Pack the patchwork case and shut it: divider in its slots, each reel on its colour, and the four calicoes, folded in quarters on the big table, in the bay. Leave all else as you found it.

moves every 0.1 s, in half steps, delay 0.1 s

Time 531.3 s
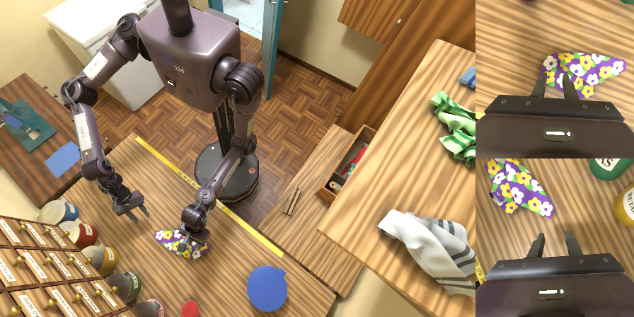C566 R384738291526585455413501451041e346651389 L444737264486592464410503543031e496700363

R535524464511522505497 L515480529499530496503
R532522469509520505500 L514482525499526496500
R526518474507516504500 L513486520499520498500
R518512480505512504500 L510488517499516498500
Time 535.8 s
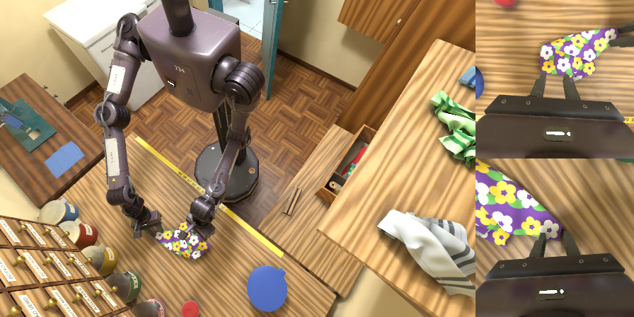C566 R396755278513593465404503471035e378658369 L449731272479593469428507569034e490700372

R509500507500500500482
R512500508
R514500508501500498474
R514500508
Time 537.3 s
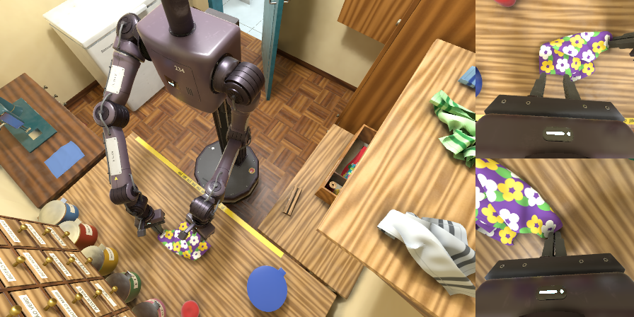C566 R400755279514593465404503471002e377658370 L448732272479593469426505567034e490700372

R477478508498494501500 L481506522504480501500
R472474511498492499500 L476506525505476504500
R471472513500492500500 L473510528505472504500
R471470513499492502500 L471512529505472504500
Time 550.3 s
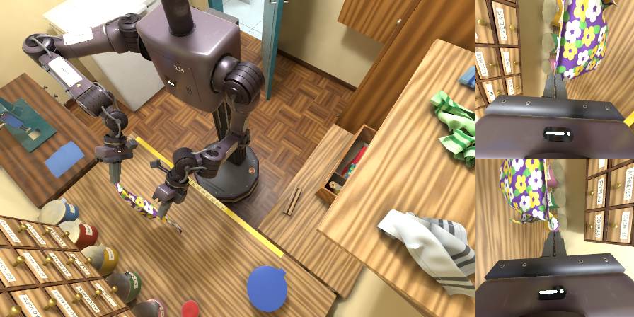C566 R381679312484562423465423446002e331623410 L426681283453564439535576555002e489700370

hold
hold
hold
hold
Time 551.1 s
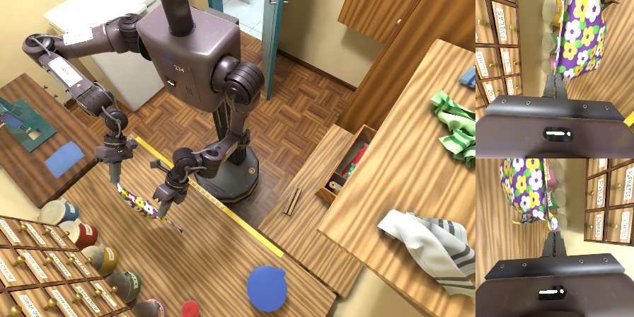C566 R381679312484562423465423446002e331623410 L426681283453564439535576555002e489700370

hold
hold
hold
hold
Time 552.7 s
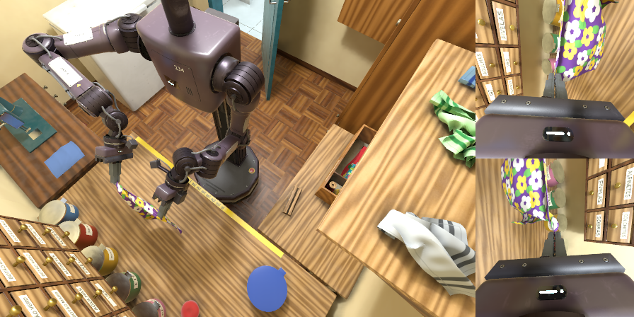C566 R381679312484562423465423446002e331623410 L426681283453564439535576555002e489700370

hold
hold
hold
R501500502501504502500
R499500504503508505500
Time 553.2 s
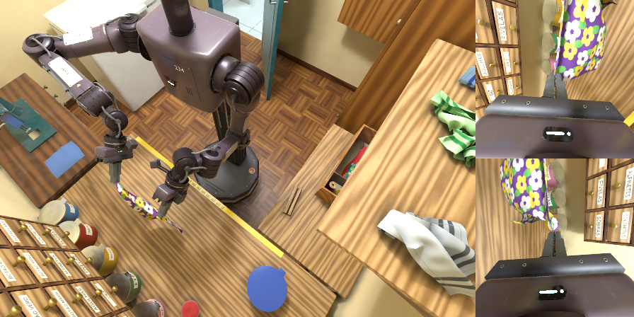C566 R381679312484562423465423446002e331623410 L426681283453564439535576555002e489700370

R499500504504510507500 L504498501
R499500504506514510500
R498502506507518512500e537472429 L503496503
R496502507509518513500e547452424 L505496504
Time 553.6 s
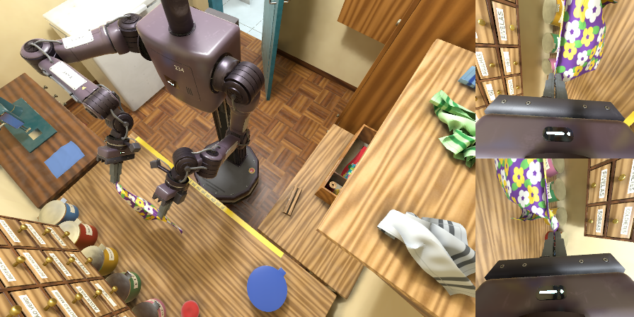C566 R380680313476563426465423446002e334621402 L426681283453564439535576554002e489700370

R496500507510518515500e554446428
R497500510510520515500e570424430
R497502510509522513500e584406439 L503498503498502499500
R493500509509520513500e591412451
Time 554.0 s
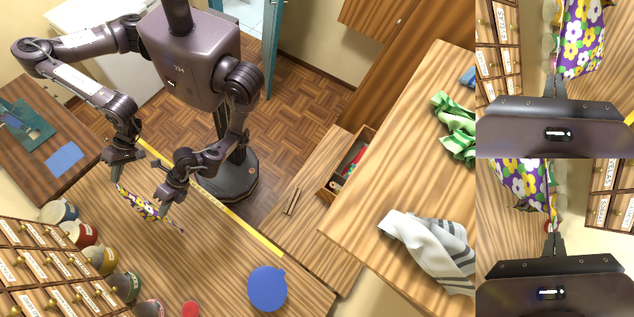C566 R379680314457564437465423446002e346608386 L426680283453564439535576554002e488700371

R493500509507518512500e579436462 L503496503
R495500509506516510500e566458471
R496500507506512508500e549474481 L501498502
R496498505505506505500e530486490
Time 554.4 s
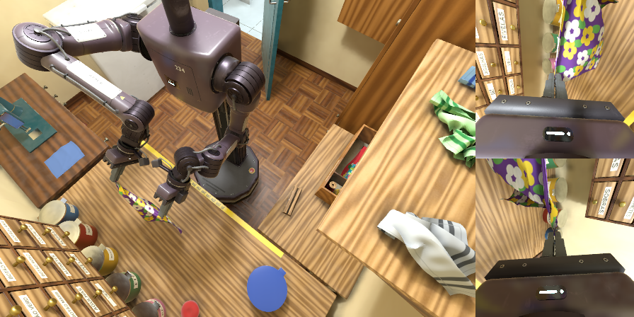C566 R378681315444563446465423447002e364593377 L427680284453564440535577554002e488700372

hold
R499500504500502500500
R501500504
hold
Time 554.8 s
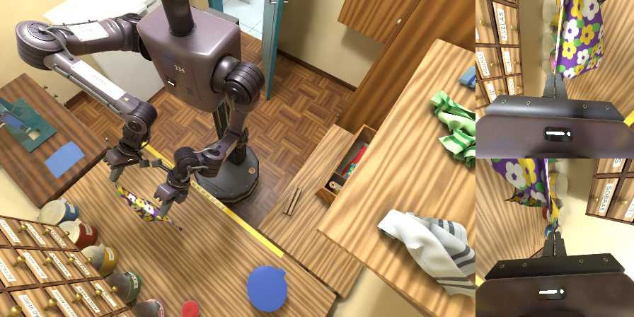C566 R378681315442563448465423447002e368591376 L427680284453564440535577554002e487700372

hold
hold
hold
hold
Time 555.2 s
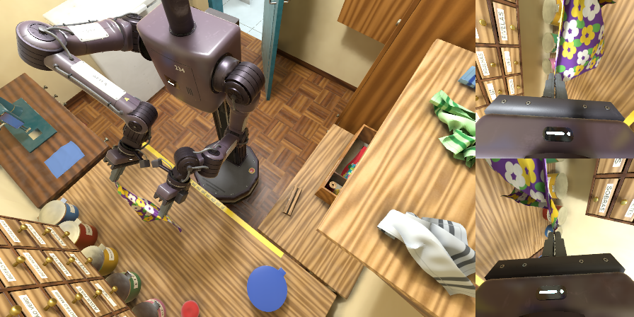C566 R378681316442563448465423446002e368591375 L427680284453564440535577554002e487700372

hold
hold
hold
hold
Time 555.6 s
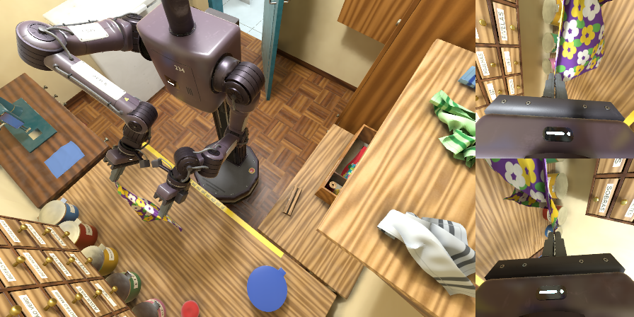C566 R378681316442563448465423446002e368591375 L427680284453564440535577554002e487700372

hold
hold
hold
hold
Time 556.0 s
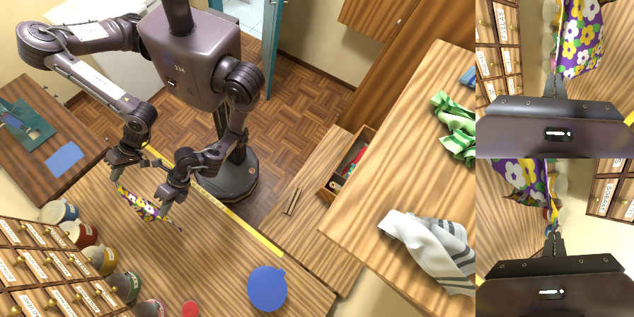C566 R378681316442563448465423446002e368591375 L427680284453564440535577554002e487700372

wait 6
R502506507501498498500e501496502 L505502505500500500500
R507514512503496497500e503492503 L507508510502500501500
R511522520506496493500e498492506 L510516517
R512530522507494490500e479508507 L512522518502500499500
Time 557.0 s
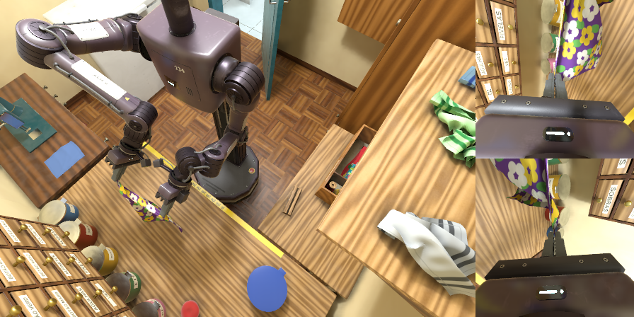C566 R379683317444565448464425444002e369590376 L428682285453565440535576555002e487700374

R512540518508492486500 L510528515505500495500
R507548512511492482500 L506534510507500496500
R501548504514492479500 L499536502508500494500
R495544496514492479500 L495534495508500494500
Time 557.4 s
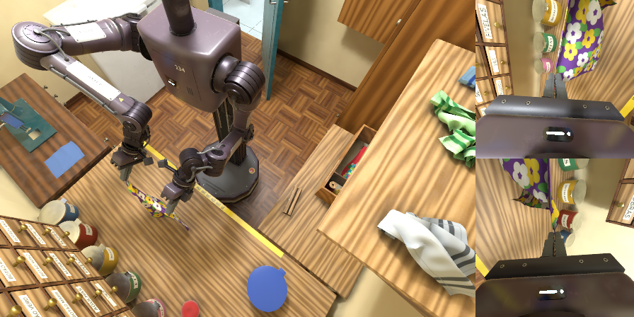C566 R381693320455575451459434437002e363593378 L430689287454569443537573558002e493700376

R489542488512492480500 L489532487508500494500
R485540479509494484500 L487532480507500496500
R482538474506494485500 L482532474505500495500
R482534470506494485500 L482530470505500495500
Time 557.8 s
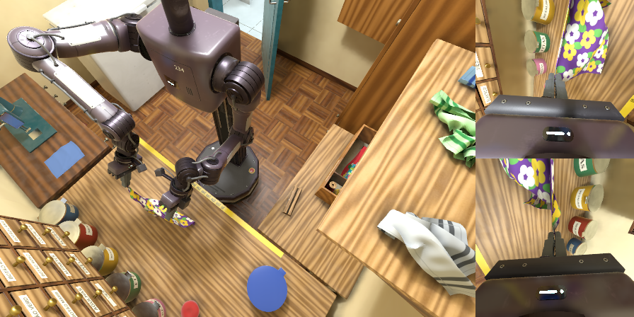C566 R379701317467583455455445430002e353599382 L427696284457573447540568562002e493700372

R480532469508494486500 L482530468507500496500
R479530471508496486500e489522503 L479530471507500496500
R479530471506498487500e494520498 L479528471505500495500
R480528469503498490500 L482528470505500497500
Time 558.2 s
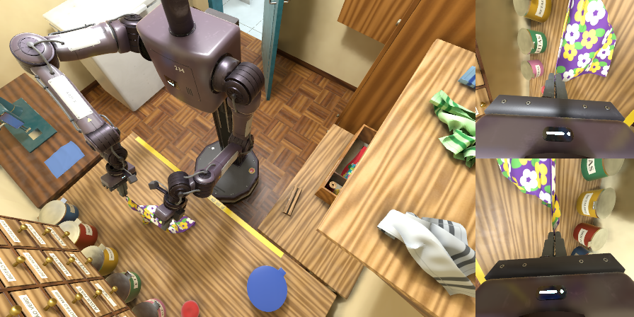C566 R373710309480589460451455425002e349605384 L422704276460578452542562566002e492700363

R480528469502498492500e493536494 L482528470505500497500
R480528469502498494500e491546495 L482530470505500497500
R480528469502498494500e493550494 L482530470505500497500
R480528469502498492500e501542490 L479530471505500495500
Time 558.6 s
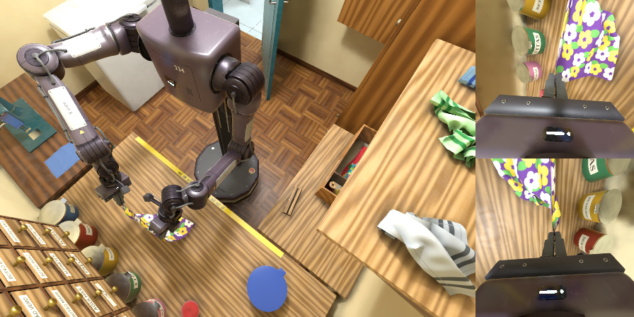C566 R369717301486591461450460423002e347612383 L417711268462581455543559568002e493698354

R480528469502498492500 L480530469505500495500
R480526469502498492500 L480530469505500497500
R481526472504498495500 L482530470503500497500
R481526472502498494500 L481530472503500497500
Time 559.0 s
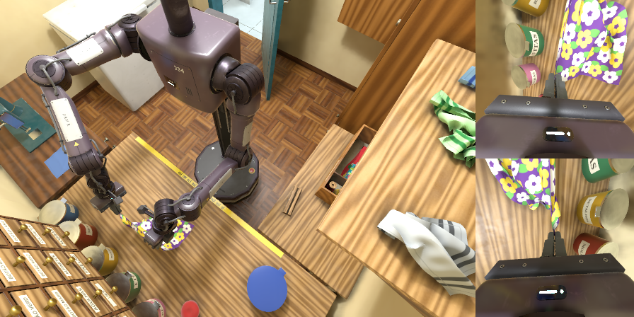C566 R364723294492593463449465422002e348619381 L412718261465584459545554571002e491696346

R481526472 L481530472505500497500
R479528471501500498500 L480532469
R479528471501500498500 L479532471502500499500
R480526469501500498500 L483532472503500497500
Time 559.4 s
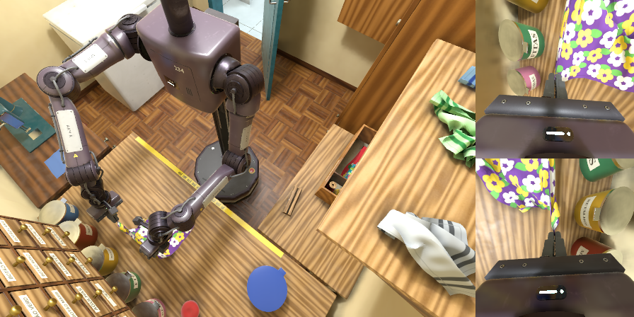C566 R360729288495593464449467421002e352626377 L408725255466585461546552572002e489692338

R481526472501500498500 L481532472503500497500
R482526474501500498500 L481532472502500499500
R484524477499500498500 L484526475502500499500
R485518481499498498500 L486522482
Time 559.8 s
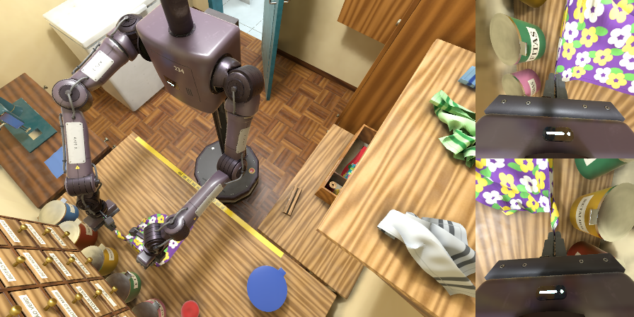C566 R355736280497594465448469420002e359634372 L403734247468587463547548574002e484688331

R489512488 L491514487
R493506494500500500500 L493508494501500498500
R498502499 L498502499
hold
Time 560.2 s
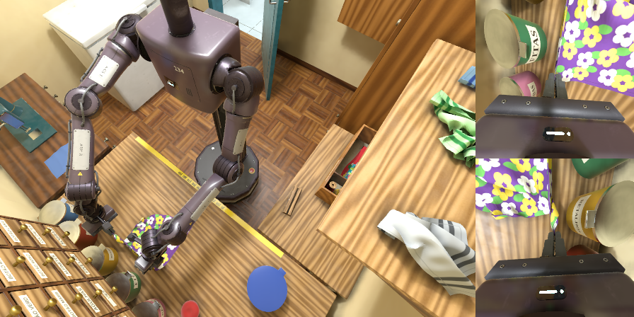C566 R353739276498594465449469420002e365639369 L401737244469588464548547574002e481684328

L501498502
hold
R500498506
hold
R500498508 L501498504
R499496510 L501498504502500501500
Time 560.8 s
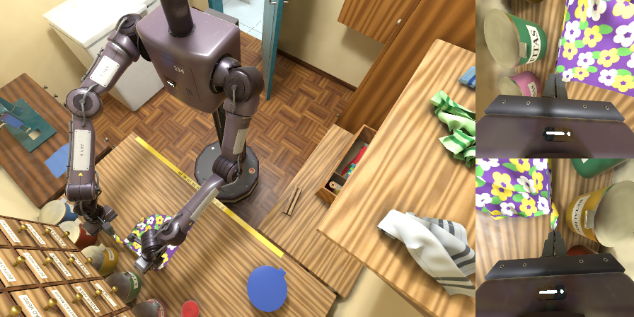C566 R353739276498594465449469420002e366640369 L401737243469588464548547574002e481684328

hold
L499496504
hold
hold
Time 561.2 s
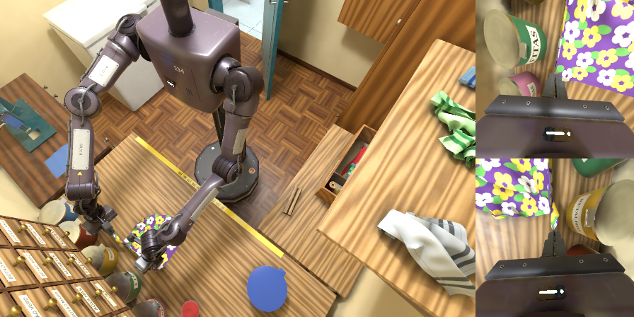C566 R352739277498594465449469420002e365639369 L401737244468588465548547574002e481684328

hold
R502498507500500500505
hold
R501498504500500500509
hold
R500498506500500500517
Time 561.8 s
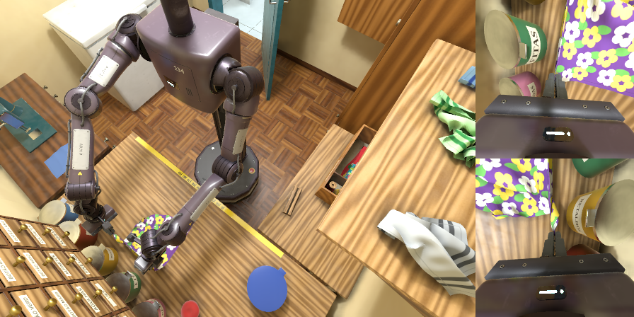C566 R352739276498594465449469420004e365639369 L401737244468588465548547574002e481684328

R500498508
R499496510501500498507
R496494513499500496500
R493494517500500494500
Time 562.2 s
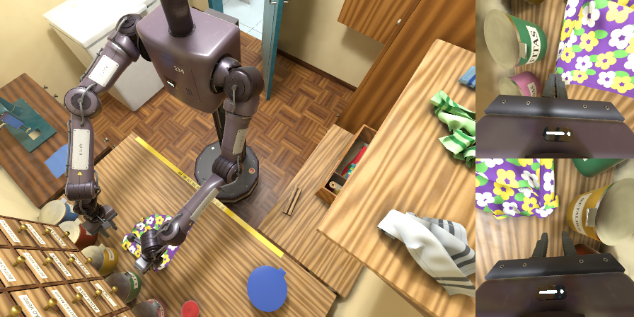C566 R352739277499594465449470420028e365639369 L401737244468588465548547574002e481684328

R490492522501498488500
R490488526501496484504
R493484531499496483500
R502482538499496481500
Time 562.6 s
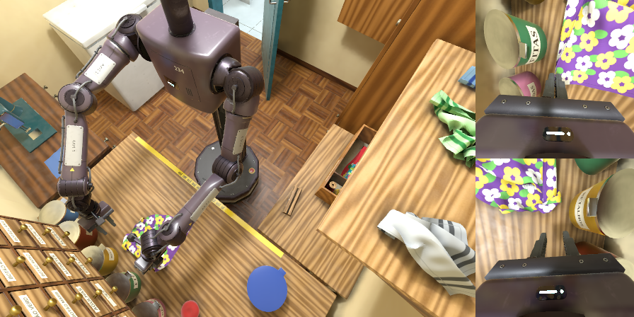C566 R350738281507594466447474419032e359638373 L401737244468588465548547574002e481684328

R508478544498496477500
R511476543498496477500
R512476537499496481500
R512482530500498485500
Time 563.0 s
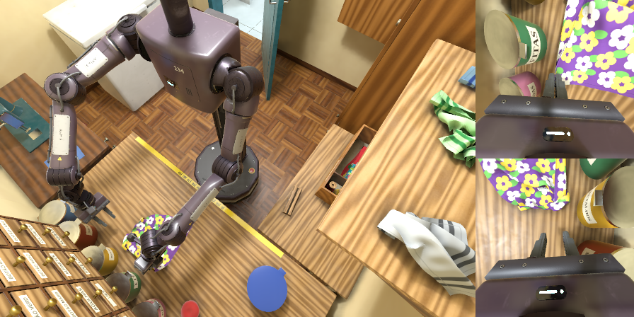C566 R351734289523591465446482418032e348635381 L401737244468588465548547574002e481684328

R510488522499498487500
R507492512
R504496507
hold
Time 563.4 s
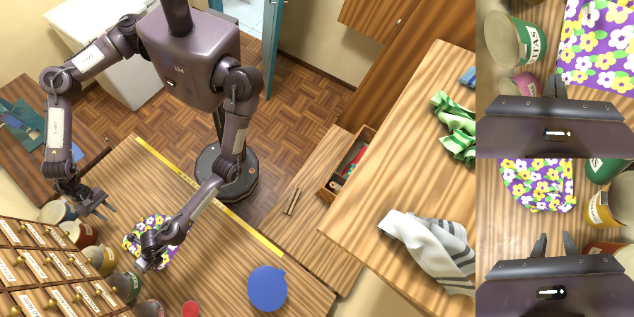C566 R353731293531588465446486417032e344634386 L401737244469588465548547574002e481684328

hold
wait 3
R502500501
hold
hold
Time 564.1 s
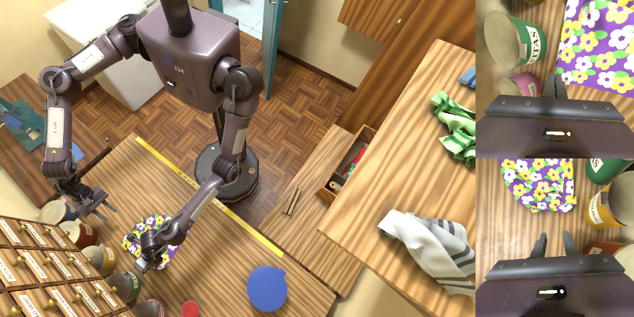C566 R353731293531588465446486417032e344634386 L401737244468588465548547574002e481684328

hold
L503498503500500500510
L503498503500500500505
L501498502500500500507
L502498501
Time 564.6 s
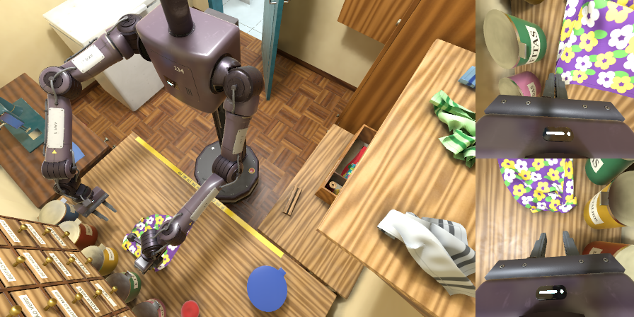C566 R353731293531588465446486417032e344634386 L401737244469588465548547574002e481684328

L502498501498500499514
hold
L503498503500502500508
L506494502
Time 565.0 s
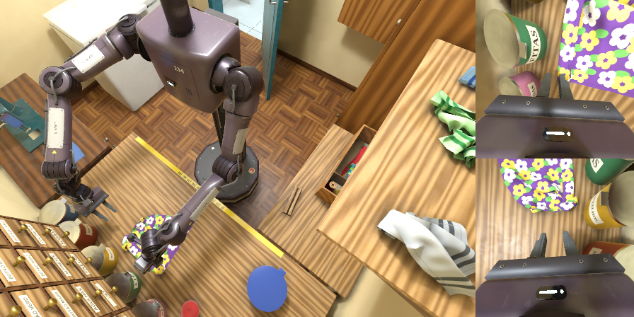C566 R353731293531588465446486417032e344634386 L401737244469588464548547574016e481684328

L508490500500500500505
L510486501
L513482504502500499504
L519480505505500497500
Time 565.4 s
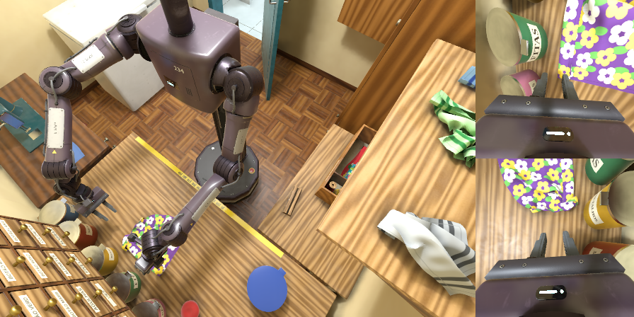C566 R353731293531588465446486417032e344634386 L403735243469588465548547574033e482684328

L524480517505500497500
L534488535507498496500
L542498551509496496500
L548504566509494496500
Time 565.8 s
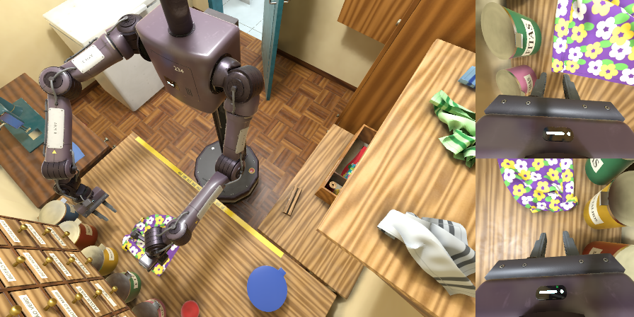C566 R353731293531588465446486417032e344634386 L409732248471591469549542577033e483687330

L550506572510494494500
L548506572512496495500
L544510564512496495500
L538516558510496494500
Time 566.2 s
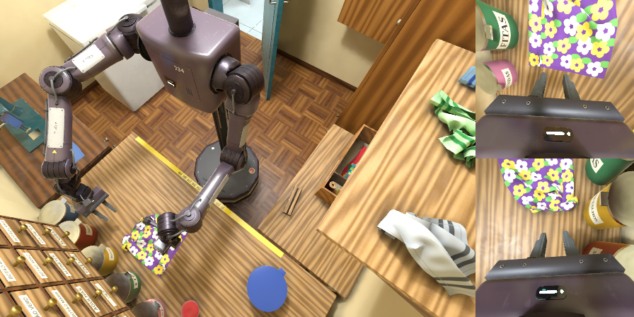C566 R353731293531588465446486417032e344634386 L419733262475593474547535581033e486694343

L530522556512496495500
L524528555511498497500
L519532549511498497500
L517532544511498497500
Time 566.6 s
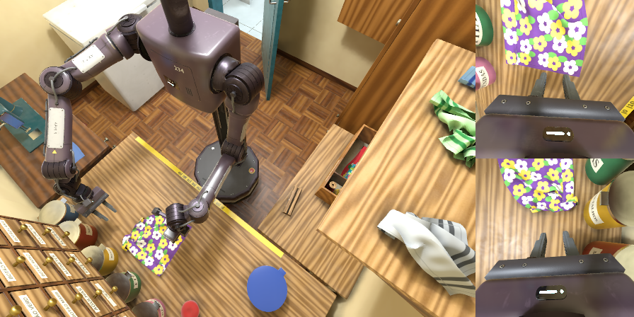C566 R353731293531588465446486417032e344634386 L426739275479596482546526585033e486698354

L514530539511498497500
L509526536511500497500
L509520527509500498500
L507514519504498499500
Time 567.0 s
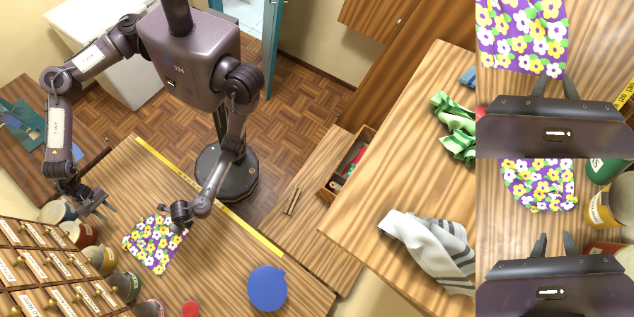C566 R353731293531588465446486417032e344634386 L428746283481598490545518587033e485699360

L505506512502500499500
L502502507
L501500502500500500500
hold
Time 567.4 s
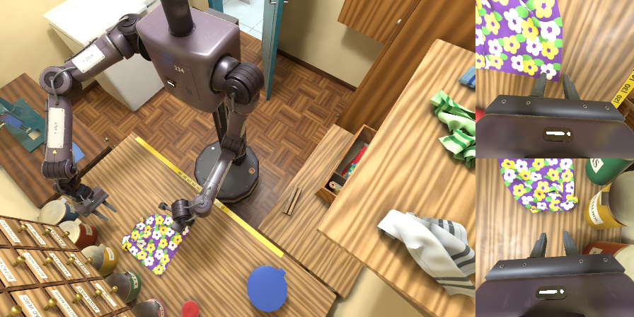C566 R353731293531588465446486417032e344634386 L429747285482598492545516588033e485699361

hold
hold
L501502502502500501500
L504506501504500499500
L504512499505500497500
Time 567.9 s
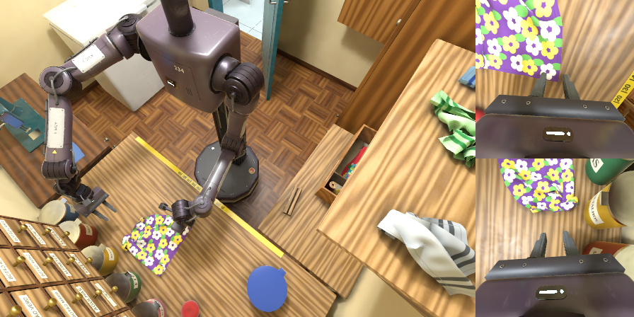C566 R353731293531588465446486417032e344634386 L429748285482598493545515588033e485699361

L505518497507502498500
L507518498507502498500
L506516500507502498500
L506512500507500498500
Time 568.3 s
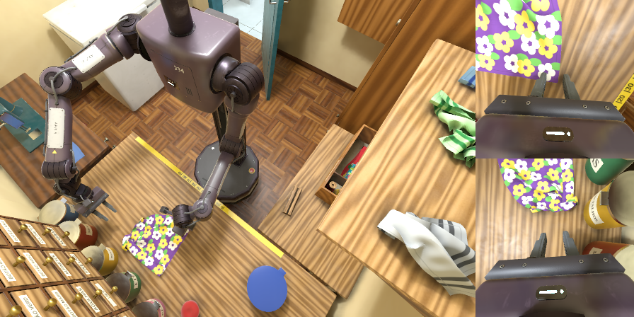C566 R353731293531588465446486417032e344634386 L430752284484599498546510588033e484698359

L504508501
hold
hold
hold
L502500501
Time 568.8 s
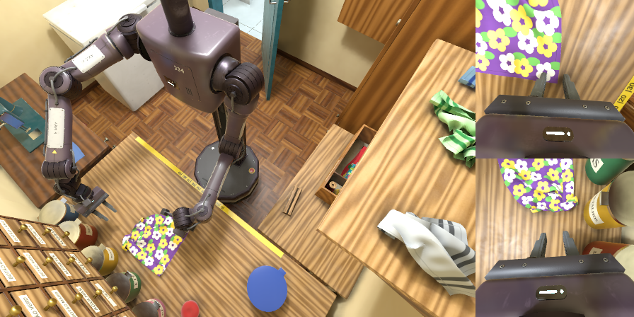C566 R353731293531588465446486417032e344634386 L431754284485599500546507588033e483698357

L502502501
L500504500
L499506502
L501506502
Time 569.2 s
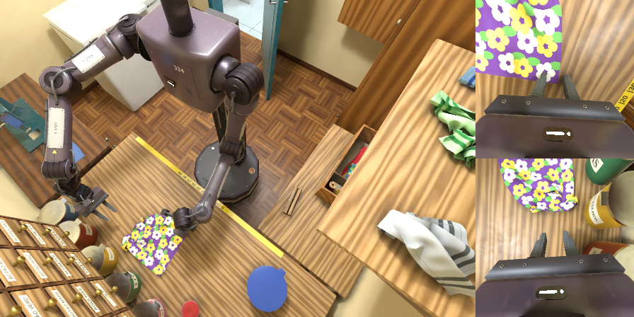C566 R353731293531588465446486417032e344634386 L431755284485599500546507588033e483698357

L501506502
L501508502
hold
L502506501500502500492
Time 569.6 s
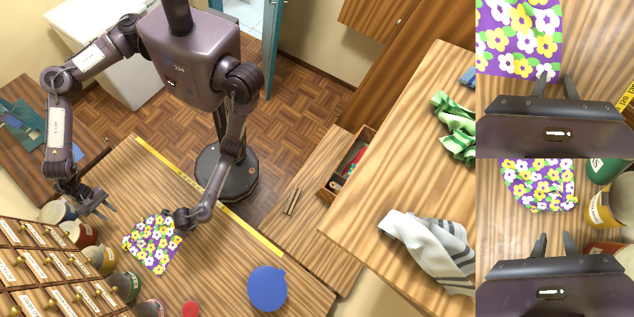C566 R353731293531588465446486417032e344634386 L431755284485599500546507588033e484698356

L501504498
L497504495499500502483
R502498501 L495504488
L497502489499500502492
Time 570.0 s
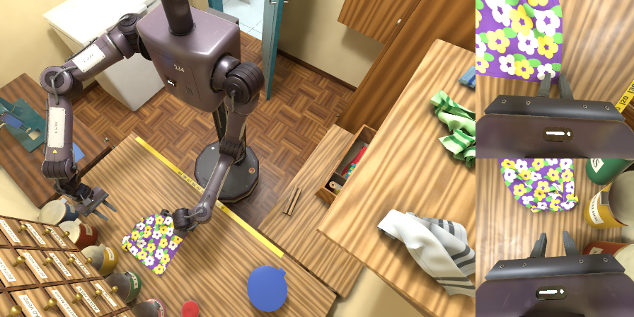C566 R353731294531588465446486417032e344634386 L430755284485599501547506588017e483698356

L499504489
L498504491
L499504496
L501504498
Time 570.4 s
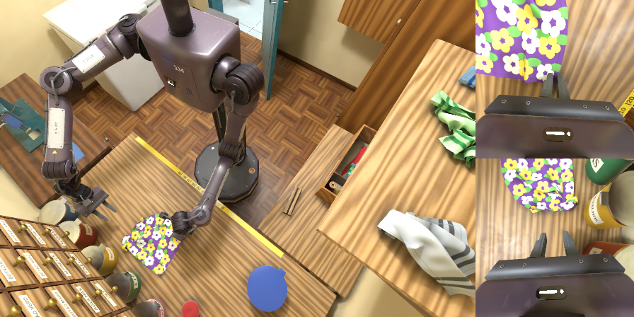C566 R353731293531588465446486417032e344634386 L429755281484599501547507588008e483697354

hold
hold
L501504502
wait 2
L501498502500500500497
L501496502
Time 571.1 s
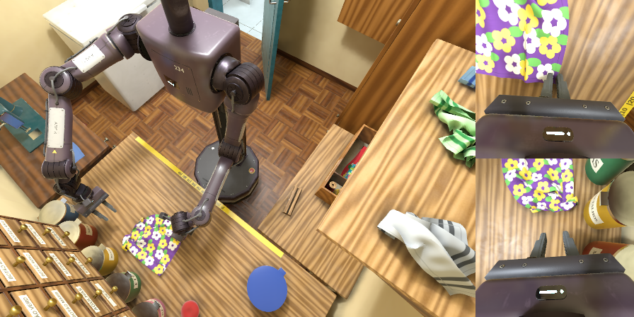C566 R353731293531588465446486417032e344634386 L429755281484599500547507588008e483697353

L501490502501500498503
L501484502502500499511
L501484504502500499500
L499486504502500499524
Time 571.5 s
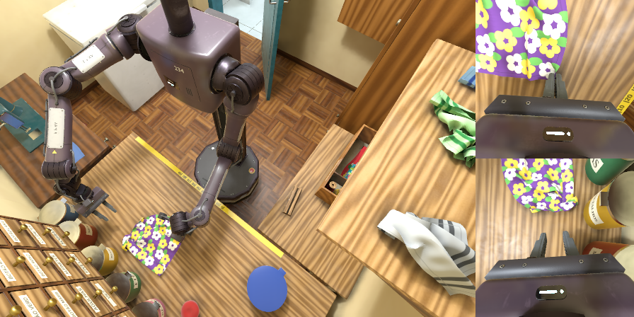C566 R353731293531588465446486417032e344634386 L429753281485599502547505588002e481697353

L498488501
L500492500501500498518
L500494500
L499496502502500501503
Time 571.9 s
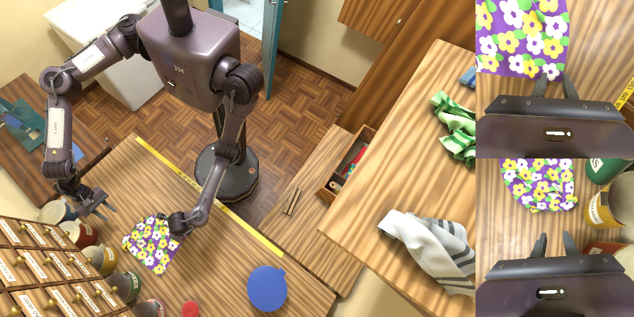C566 R353731293531588465446486417032e344634386 L428751281486599503547504588031e479696353

hold
L501498502
hold
hold
L506502508501508502500
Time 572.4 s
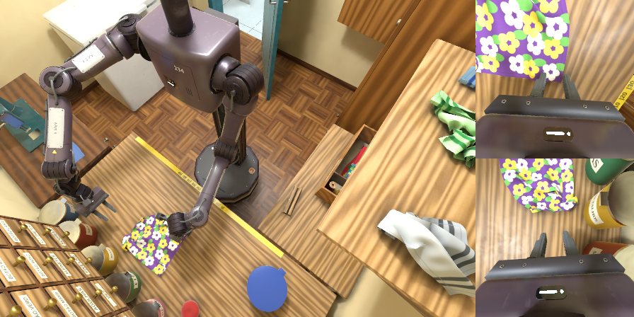C566 R353731293531588465446486417032e344634386 L428751281486599503547503588034e478696353

L511508512504512507500
L509512511504508507500
L505514505
hold
